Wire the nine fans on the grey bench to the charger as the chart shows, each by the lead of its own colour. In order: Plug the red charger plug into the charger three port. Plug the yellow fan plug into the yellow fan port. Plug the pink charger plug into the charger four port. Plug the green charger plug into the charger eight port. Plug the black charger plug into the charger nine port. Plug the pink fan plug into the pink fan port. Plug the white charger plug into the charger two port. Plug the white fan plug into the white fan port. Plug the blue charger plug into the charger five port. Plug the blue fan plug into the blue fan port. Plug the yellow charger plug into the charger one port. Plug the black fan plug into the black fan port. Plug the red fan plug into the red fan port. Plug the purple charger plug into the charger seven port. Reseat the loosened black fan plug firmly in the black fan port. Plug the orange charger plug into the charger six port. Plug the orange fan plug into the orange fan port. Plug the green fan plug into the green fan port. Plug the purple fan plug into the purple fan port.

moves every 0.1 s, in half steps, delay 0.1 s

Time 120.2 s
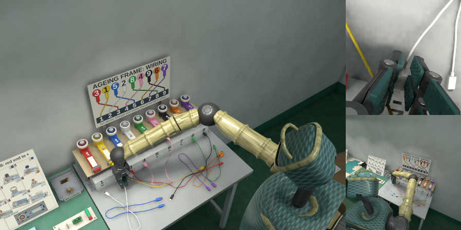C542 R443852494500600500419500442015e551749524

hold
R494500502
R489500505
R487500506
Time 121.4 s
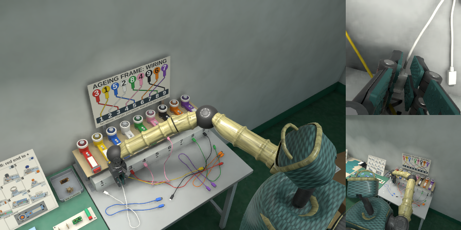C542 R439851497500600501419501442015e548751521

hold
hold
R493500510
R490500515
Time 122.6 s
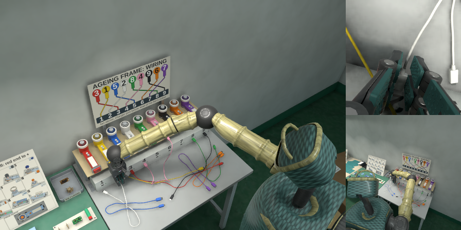C542 R438852499499600503419500442015e548751521

R501498498
hold
hold
R501498498500500500514
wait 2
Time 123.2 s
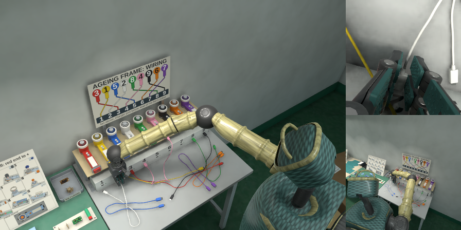C542 R438852499499600503419500442015e548751521

hold
R502492499
R505478495
R512470482
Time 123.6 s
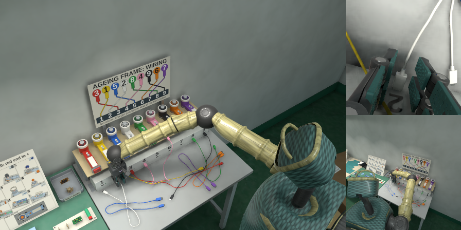C542 R438850498499600503419500442029e549749522

R521474465
R528480453
R528476453
R517466464498494499503
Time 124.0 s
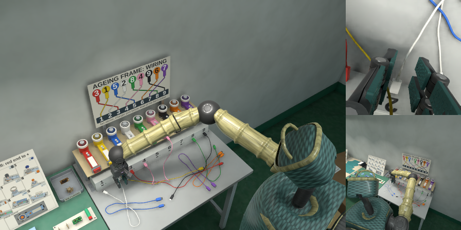C542 R443845491498600503419500442029e551744523

R497452482498484499500e500472494
R473456491498468499510
R447472490499448496500
R436500487499446496511
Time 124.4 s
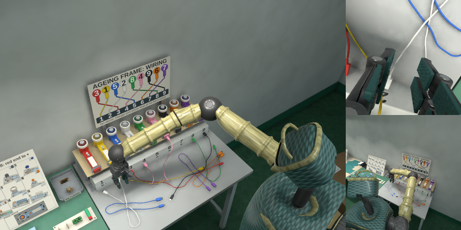C542 R441836486499600501431500427041e548741519

R437524484498458499500
R451546487500474500510
R470566490502488499500
R483568490500496500504
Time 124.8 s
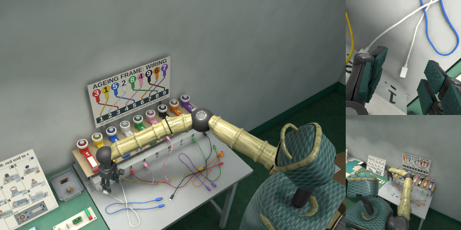C542 R429842483500600500454500411061e540753510

R492550494
R499528498501502502500
hold
hold
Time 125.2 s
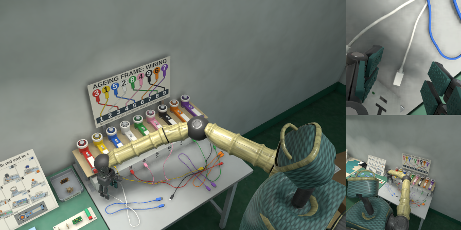C542 R427852482500600500454500411065e539758508

hold
hold
R491506505500508500460
R481516507500514500500
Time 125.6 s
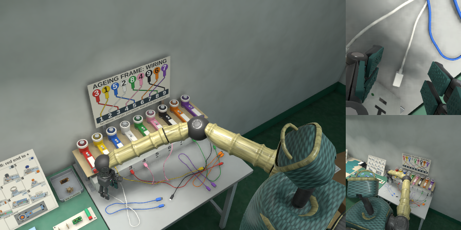C542 R427852482500600500453500412065e539757508

R481526505500514500500
R487530504502514501500
R495526504
R498516501
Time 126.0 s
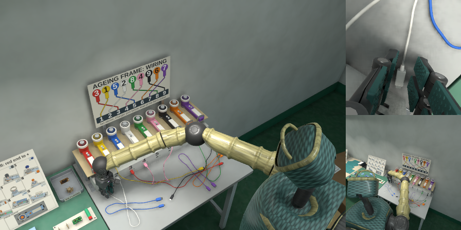C542 R423858483500600500444500417025e536762504

R500508500500500500500
hold
hold
R499500498500500500474
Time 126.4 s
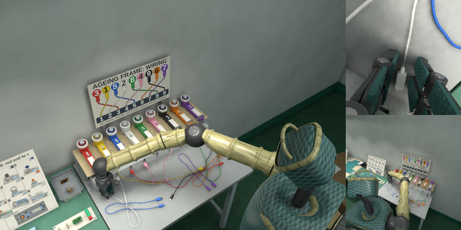C542 R423859484500600500444500417025e536764503

hold
hold
hold
hold
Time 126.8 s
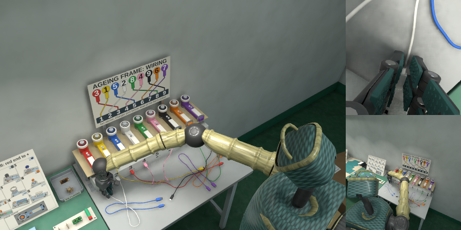C542 R423859483500600500444500417012e536764503

hold
R500484500
R500464500
R502442499500502500500
R502424499500504500500
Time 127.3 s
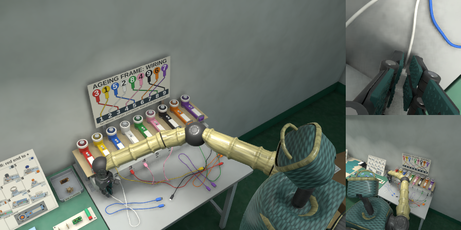C542 R423856483500600500444500417012e536762504

R504406501500508500500e510436512
R509398502500510500500e517430516
R520410498498510501500e521436523
R533436499498510499500
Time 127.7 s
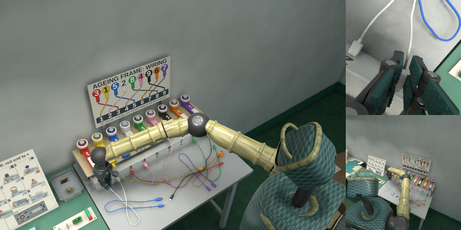C542 R425834483499600501439500421012e540745509

R548460507499510498500
R564482513499510498500
R581482531500510500500
R593478549498512501500
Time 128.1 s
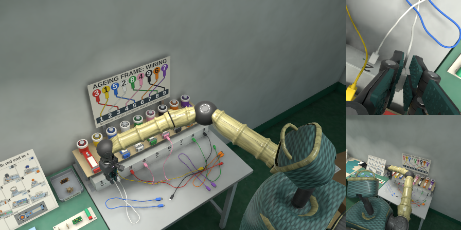C542 R437826485499600501433500426012e551735520

R597476564498514499500
R595480573499516498500
R592488576499516498500
R589498581499514498500e586480561
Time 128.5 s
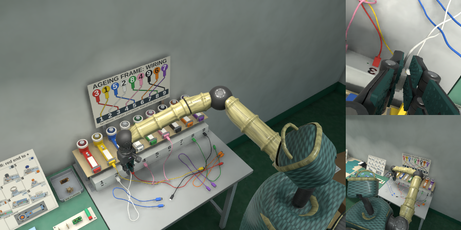C542 R455821498498600501426500432012e565729533

R584510585499512498500e582488554
R572518586499512498500e574498548
R545526579499508498500
R516528566
